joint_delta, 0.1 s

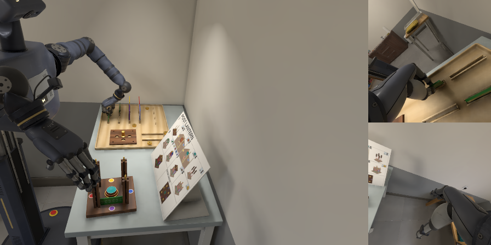R joints 93 95 -62 126 82 -90 45, 400 -420 417, 0 0 -100, 97 -26 0, 96, tips 15 -12 123, 21 106 124, 4 106 125, -13 107 122, -28 104 102. L joints 65 89 -109 97 96 -81 -164, 202 525 38, 0 0 -100, 98 20 0, 0, tips 15 -38 125, 17 -54 126, 6 -44 73, -10 -40 65, -21 -39 59. Torso joints 765. Base. Camera 614 -836 817, 5 87 -50, 99 1 11

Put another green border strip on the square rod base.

Rt500500500 L502504503504499495501500t501495498i501506498m500500497r500500497l500500498 B500500500
